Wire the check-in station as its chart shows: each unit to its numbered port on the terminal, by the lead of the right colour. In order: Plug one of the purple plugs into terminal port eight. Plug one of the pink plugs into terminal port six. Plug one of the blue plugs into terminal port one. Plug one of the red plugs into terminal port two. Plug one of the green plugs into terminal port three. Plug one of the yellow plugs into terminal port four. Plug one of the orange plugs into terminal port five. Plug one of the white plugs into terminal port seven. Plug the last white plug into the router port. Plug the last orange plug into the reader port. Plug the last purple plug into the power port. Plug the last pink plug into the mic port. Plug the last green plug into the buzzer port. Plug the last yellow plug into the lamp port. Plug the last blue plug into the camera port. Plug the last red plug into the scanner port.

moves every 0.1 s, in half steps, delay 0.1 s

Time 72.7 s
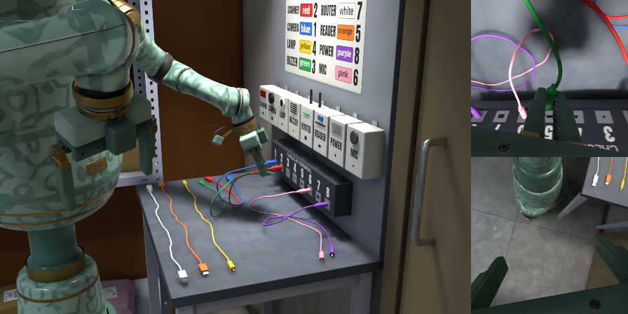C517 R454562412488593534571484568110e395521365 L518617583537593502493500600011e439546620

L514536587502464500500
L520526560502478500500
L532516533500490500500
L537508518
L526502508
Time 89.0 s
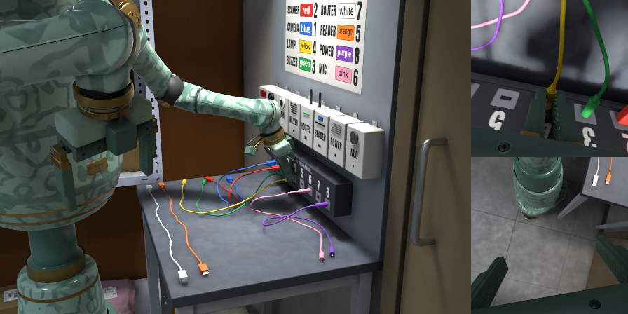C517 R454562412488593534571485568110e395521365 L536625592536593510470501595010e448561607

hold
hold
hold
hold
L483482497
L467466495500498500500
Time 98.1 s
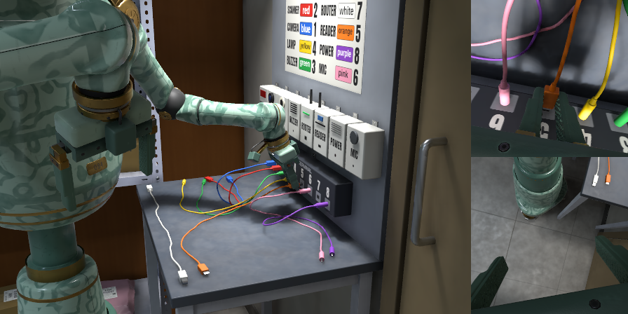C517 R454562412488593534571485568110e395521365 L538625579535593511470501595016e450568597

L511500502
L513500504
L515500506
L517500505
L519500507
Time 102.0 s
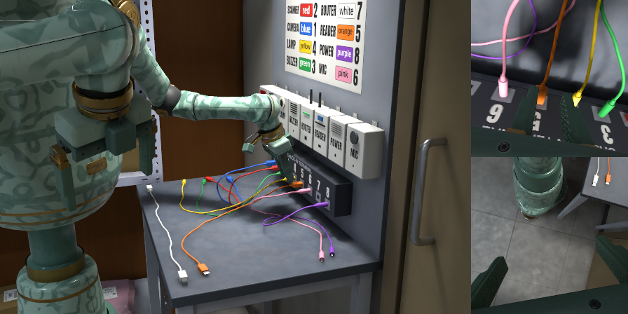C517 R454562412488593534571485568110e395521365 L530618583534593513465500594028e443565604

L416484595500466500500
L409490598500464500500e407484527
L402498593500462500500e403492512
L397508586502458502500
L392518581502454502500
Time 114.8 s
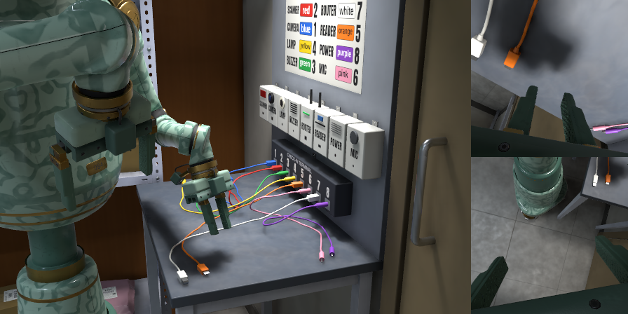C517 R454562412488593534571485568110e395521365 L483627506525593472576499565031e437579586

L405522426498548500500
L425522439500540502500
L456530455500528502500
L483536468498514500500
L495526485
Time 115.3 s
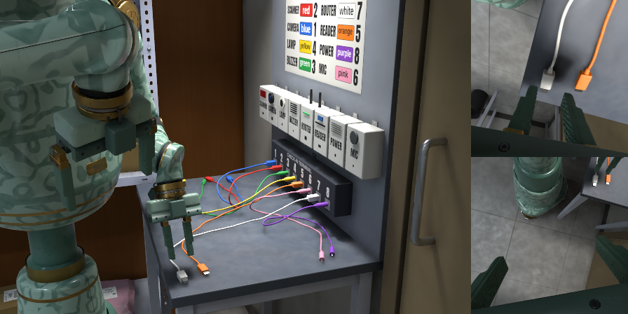C517 R454562412488593534571485568110e395521365 L467635491515593466592499539031e436583579

hold
L500500500500500500500
hold
L500502500
L502514500
L504526499500498500500
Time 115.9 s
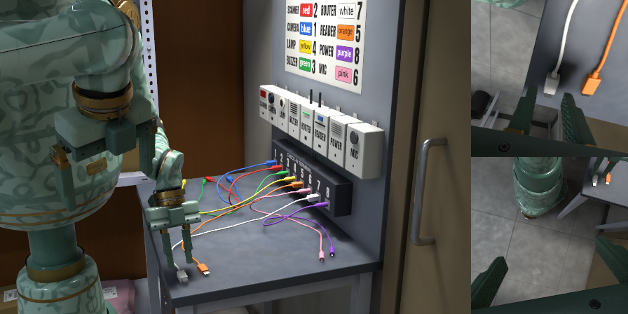C517 R454562412488593534571485568110e395521365 L467637490515593465592500539031e436583578

L504530499
L500528502
L498520502
L498512502
L500506500
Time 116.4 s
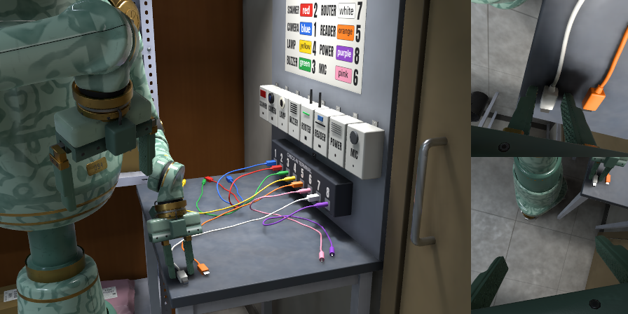C517 R454562412488593534571485568110e395521365 L467643490516593466592499540031e436583577

hold
hold
L500500500500498500469
hold
L500502500500500500500
hold
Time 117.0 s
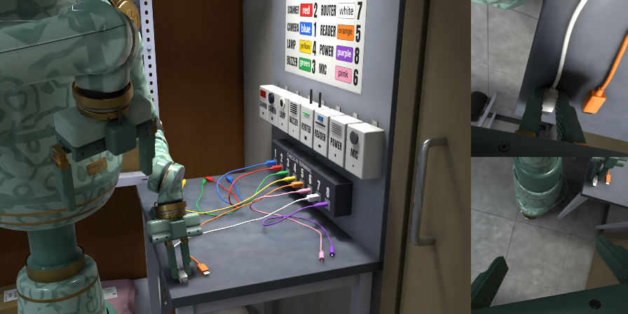C517 R454562412488593534571485568110e395521365 L467643490515593466591500540016e436583577

hold
hold
L502474500500498500500
L505448503500494500500
L513436516500486500500
L526436532500476500500
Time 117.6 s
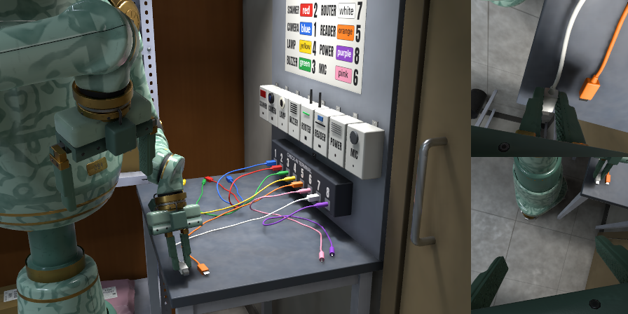C517 R454562412488593534571485568110e395521365 L468635491517593466589500545016e435583578

L546432555500462500500
L565428576500450500500
L576432591502446500500
L583436596502444500500e505486530
L585444597502448498500
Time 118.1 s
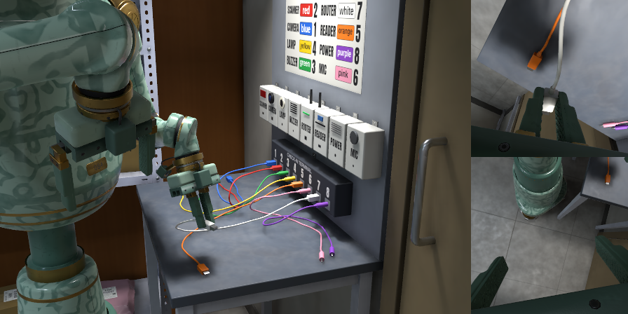C517 R454562412488593534571485568110e395521365 L484617511529593476563501577016e433580586

L589452599502450498500
L592462600502454500500
L594466600502456500500
L594468602502456500500
L590464603502454498500
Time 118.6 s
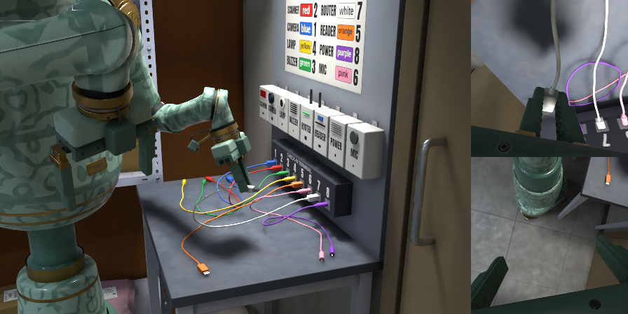C517 R454562412488593534571485568110e395521365 L508607537536593490527500596016e440575592

L580456606502450498500
L570448606500448498500
L556442604500448500500
L542440594502450500500e534480511
L534454573502460500500
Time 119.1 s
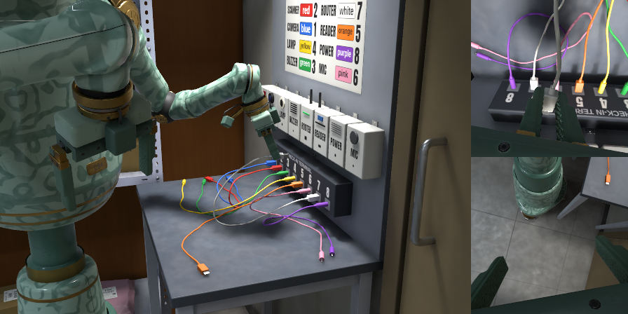C517 R454562412488593534571485568110e395521365 L525594564537593506482501598016e448570597

L532472549502474500500
L537488530
L540498520
L528502510
hold
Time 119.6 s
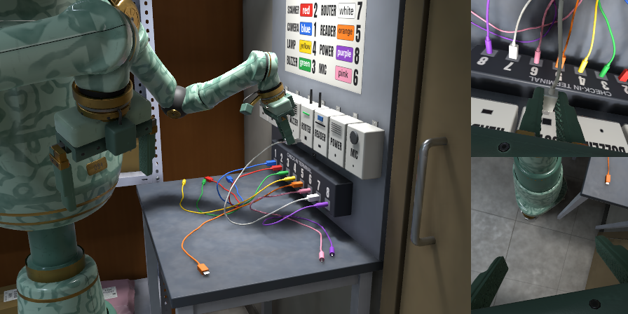C517 R454562412488593534571485568110e395521365 L534591572535593511471500596016e455567596

hold
hold
L502498510500498500500
L505496515498498500500
L509496515
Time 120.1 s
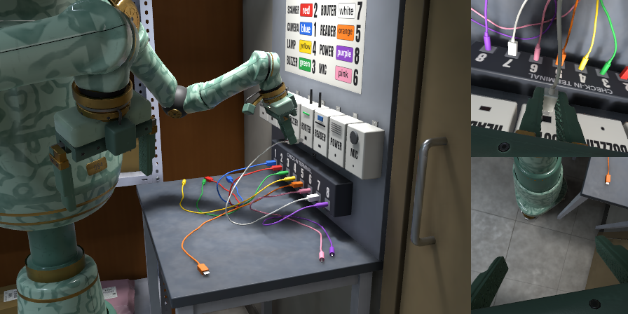C517 R454562412488593534571485568110e395521365 L535591574536593511470500595016e455567597

L508496509
L507498503500500498500
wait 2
L498498500
hold
L504498501
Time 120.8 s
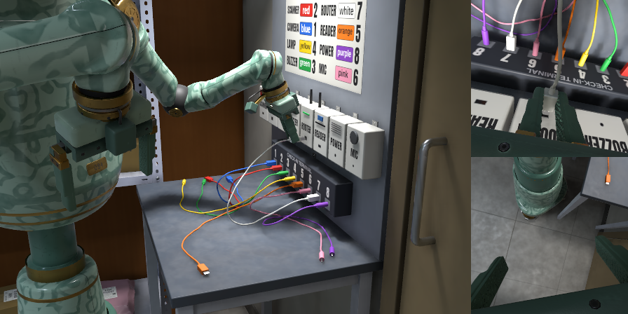C517 R454562412488593534571485568110e395521365 L536590575536593510470501595016e455566597

L509500503
L511500502
L511500502
L511500504
L513500506
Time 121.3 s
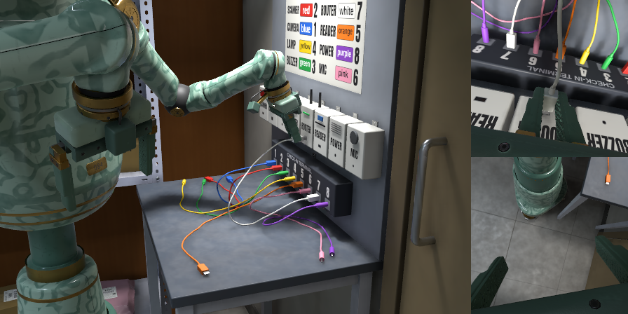C517 R454562412488593534571485568110e395521365 L538590575536593510470501595016e457566597

L515500506
L515500506
L519500507
L520500509
L502502502500500500500
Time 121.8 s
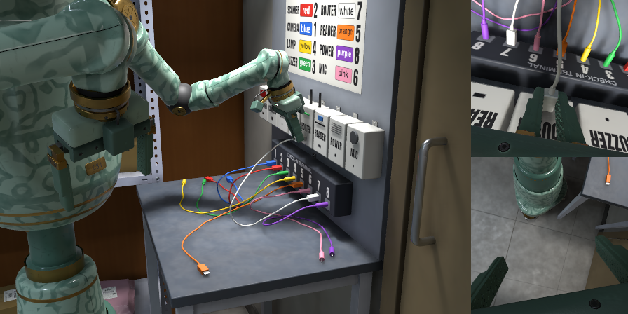C517 R454562412488593534571484568110e395521365 L540590576535593510470501595016e459565596

L502500502
hold
hold
hold
hold
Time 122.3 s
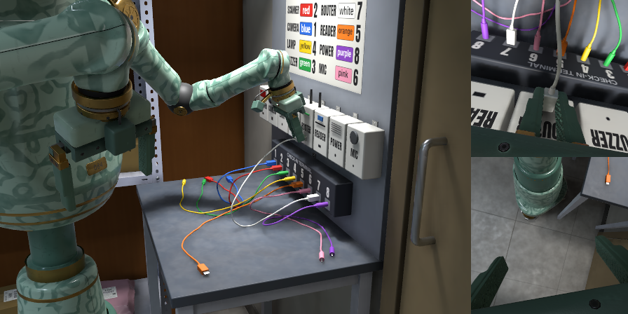C517 R454562412488593534571485568110e395521365 L540590576535593510470501595016e459565596

hold
hold
L500500500
L496500501
hold
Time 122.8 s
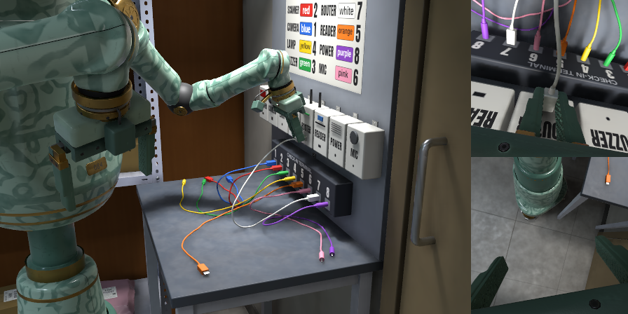C517 R454562412488593534571485568110e395521365 L540590576535593510470501595016e458565596

hold
hold
L496498499500500502512
hold
hold
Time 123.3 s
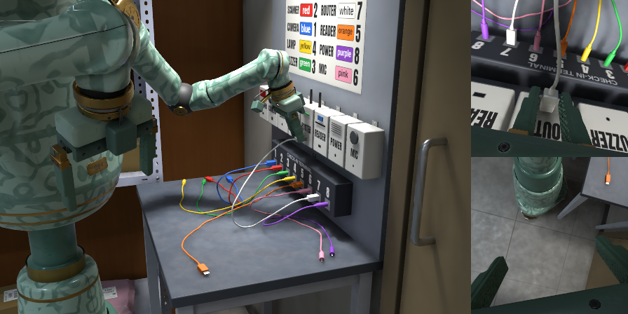C517 R454562412488593534571485568110e395521365 L540590576535593510470501595028e458565596

L498500500
hold
hold
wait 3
L483482495
L465468485500502498500
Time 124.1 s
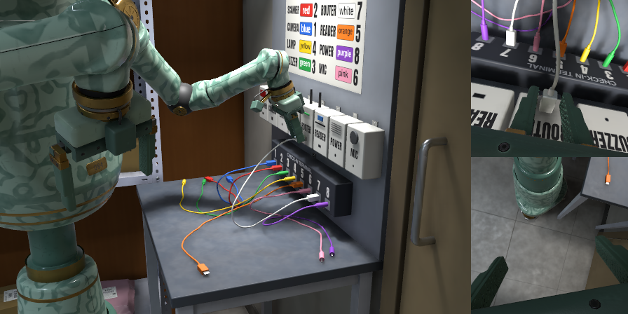C517 R454562412488593534571485568110e395521365 L538589575535593510470501595028e458565597

L455480471500512498500
L454506455500526500472
L447530436500542502500e461524494
L438546421500552502500e449532486
L430556410500556500500e445534485
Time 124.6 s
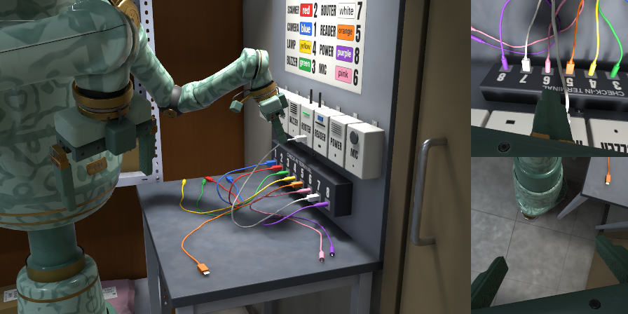C517 R454562412488593534571485568110e395521365 L525592562537593501498500600000e449569598

L426560405500556500500e445530485
L421562402500556502500e448526482
L421562400498554502500
L421562400498552500500
L421562402498552500500
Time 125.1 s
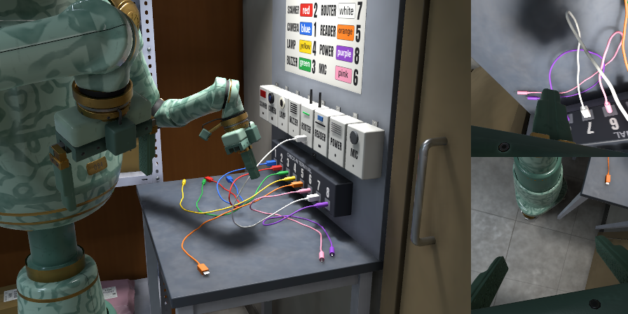C517 R454562412488593534571485568110e395521365 L505608536533593483546500589000e436576593

L419562402498552500500
L419562402498550500500
L419562402500548500500
L422560405500546500500
L431556416498542500500
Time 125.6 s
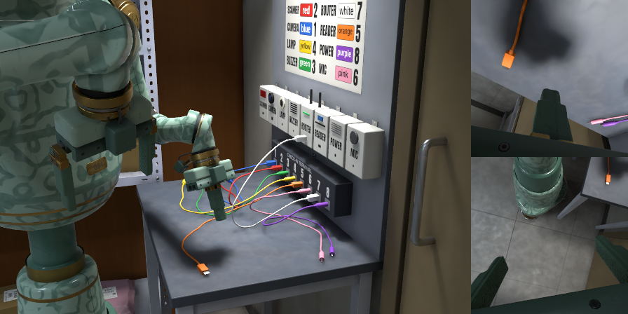C517 R454562412488593534571485568110e395520365 L484624510523593471580499560000e431580585

L446552432498536502530
L470550452500524502500
L491544469500512500500
L502528486
hold
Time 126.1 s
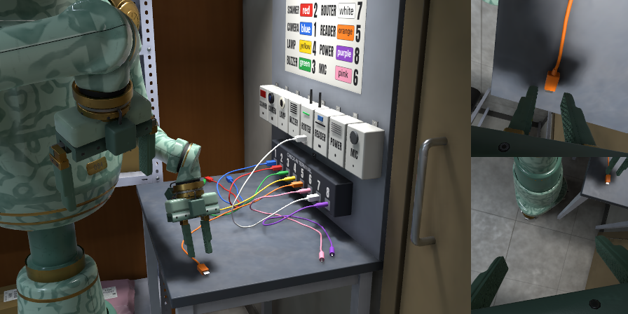C517 R454562412488593534571485568110e395521365 L477636498517593467590499544030e432583579

hold
hold
hold
hold
L502514500500498500500
L504528501500496500500
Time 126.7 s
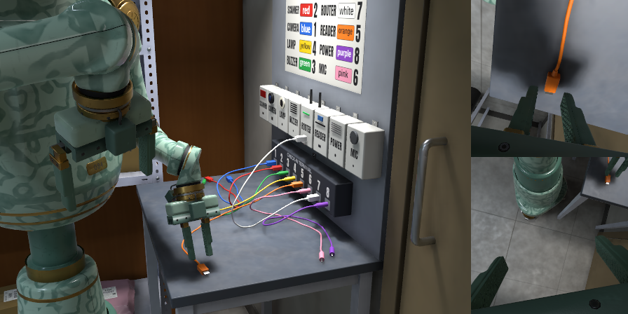C517 R454562412488593534571485568110e395521365 L477637498517593467589500545030e432583579

L504532501500496500500
L502528502
L500520500
L498514500
hold
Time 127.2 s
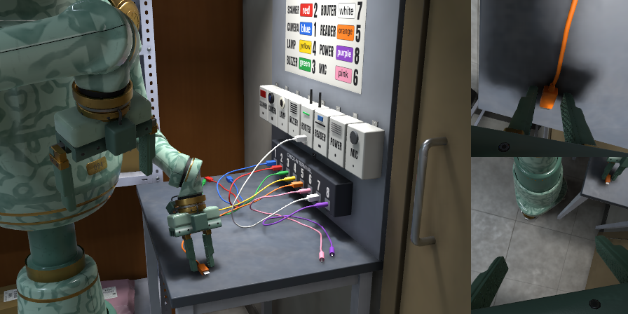C517 R454562412488593534571485568110e395521365 L478644498518593467589500546030e432583578

hold
L500502500500500500470
hold
hold
hold
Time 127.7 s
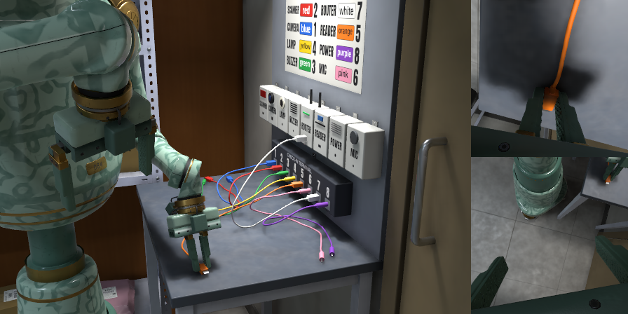C517 R454562412488593534571485568110e395521365 L478644498518593467589500546016e432583578

hold
hold
L502476502500498500500
L505448503500494500500
L514434512500486500500
L526432522500476500500e487502496
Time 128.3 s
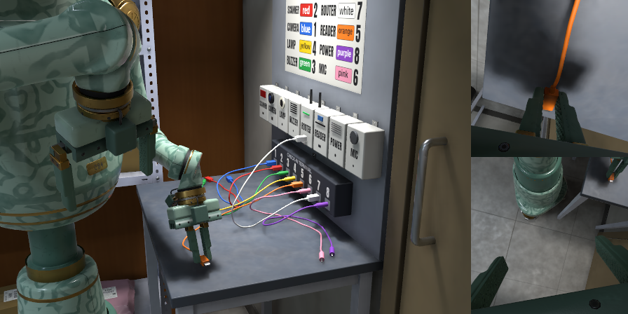C517 R454562412488593534571485568110e395521365 L479635499519593467586500551016e431583579

L547426539500462500500
L564420554502450500500
L576420567502444500500
L581424572502442498500
L583430573502442498500
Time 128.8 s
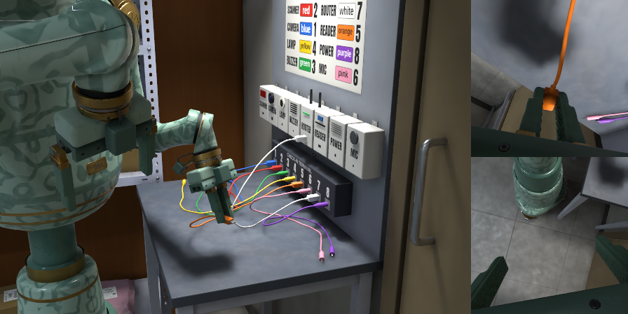C517 R454562412488593534571485568110e395521365 L495615514531593478557500582016e430584576

L585436575502442500500
L586440577502442500500
L588444579502442498500
L589444583502442498500
L589444583500442500500
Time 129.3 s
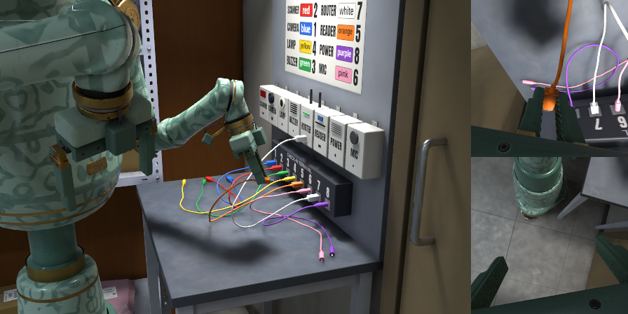C517 R454562412488593534571485568110e395521365 L517600534537593496510500600016e441585565

L584446579502444500500
L577452572502448498500
L564464556502462498500e564478483
L553478538502476498500e551480502
L547492527e539480516
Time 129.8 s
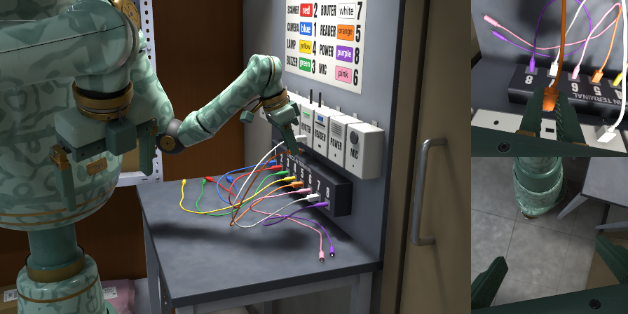C517 R454562412488593534571485568110e395521365 L536590550536593511472500596016e458581556

L542500519500496500500e532482523
L528500510
hold
L500498500
hold
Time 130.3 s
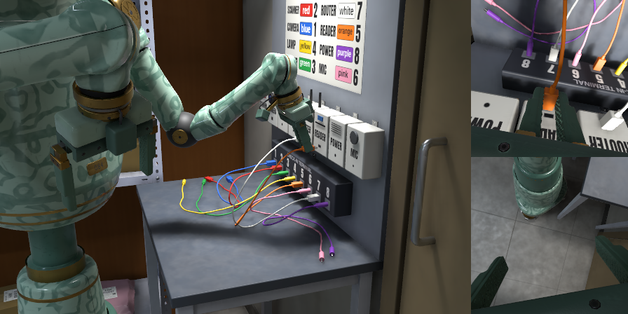C517 R454562412488593534571485568110e395521365 L542590552536593511470500595016e463578559

hold
hold
L501500508
L504500513498500500500
L506500513
L508500509
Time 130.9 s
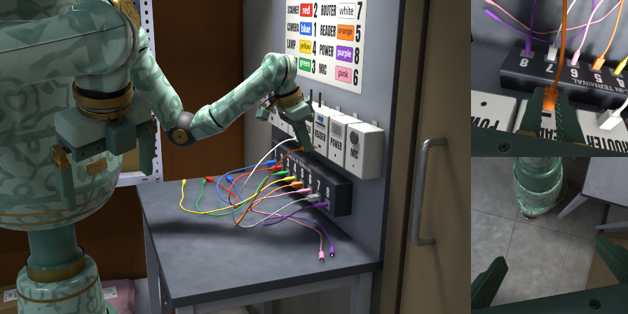C517 R454562412488593534571485568110e395521365 L542591554536593511470501595016e463578561

hold
hold
L500498500
hold
hold
L502498502
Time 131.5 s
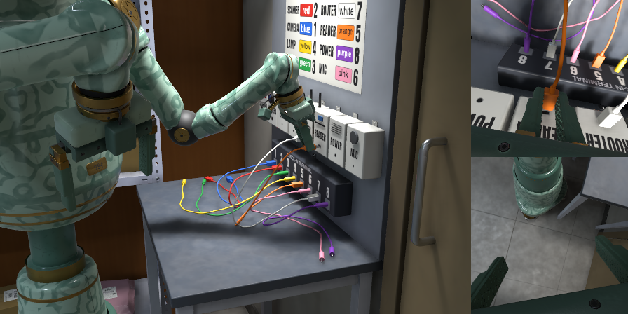C517 R454562412488593534571485568110e395521365 L543591555536593511470501595016e464577561

L507498503
L509498503
L509500503
L509498505500498498500
L511498504
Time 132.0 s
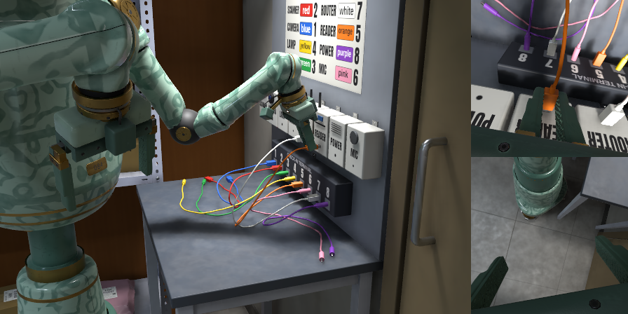C517 R454562412488593534571485568110e395521365 L545590555535593510470501595016e465577562

L515500506
L515500508
L517500507
L515500508
L502500502500500498500
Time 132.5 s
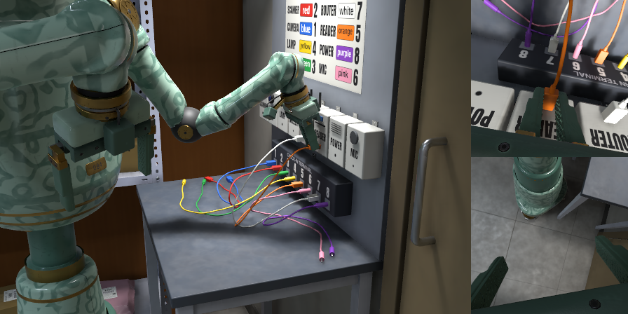C517 R454562412488593534571484568110e395521365 L546590556535593510470501595016e467576562

hold
hold
hold
hold
hold
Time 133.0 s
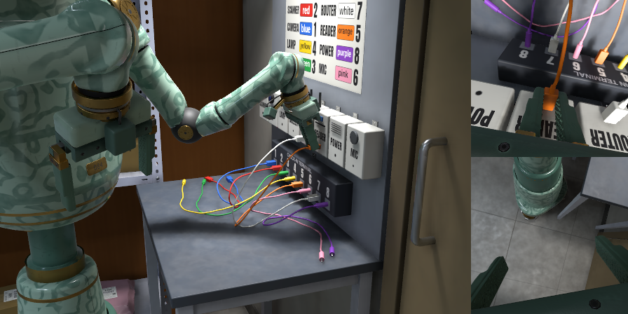C517 R454562412488593534571485568110e395521365 L546590556535593510469501595016e466576562

L498498502
L496498501
hold
hold
L494498501
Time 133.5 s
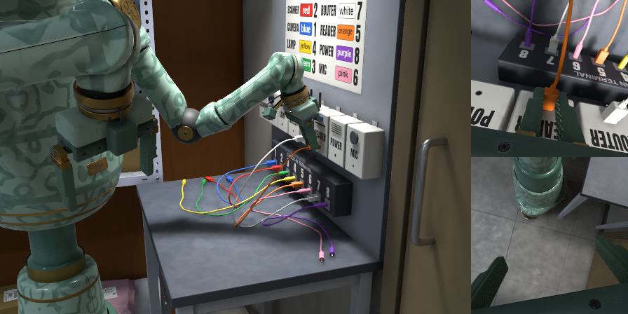C517 R454562412488593534571485568110e395521365 L546590556536593510470501595016e466576562

hold
hold
L496498501500498502500
L498498500500500500500
hold
